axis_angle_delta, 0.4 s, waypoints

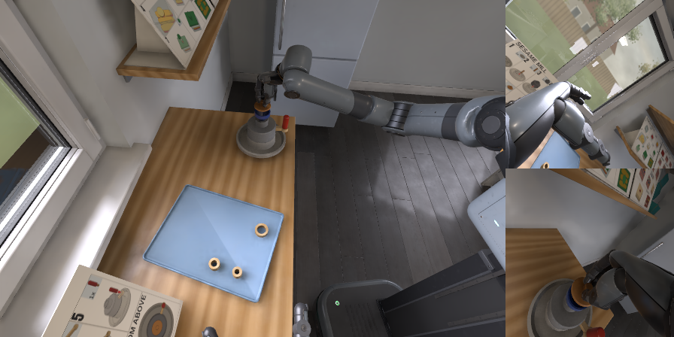R 483 -641 1082, 13 5 -99, 34 -94 0, 8, tips 17 35 123, 25 61 124, 6 58 124, -14 43 56. L 584 46 1273, 14 -99 4, -99 -14 -1, 96, tips 17 13 122, 29 -106 124, 6 -107 125, -18 -107 121. Camera 598 85 1653, -7 -60 -79, -100 10 1

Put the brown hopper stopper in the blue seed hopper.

right position: 0.0 0.1 -0.3; rotation: -0.99 0.09 0.04 0.9; gripper: 0.0; thumb: 0.2 1.5 -0.5; index: -0.1 -0.8 -0.2; middle: 0.0 -0.7 -0.3; ring: 0.0 -0.1 0.1
left position: 0.0 0.0 0.0
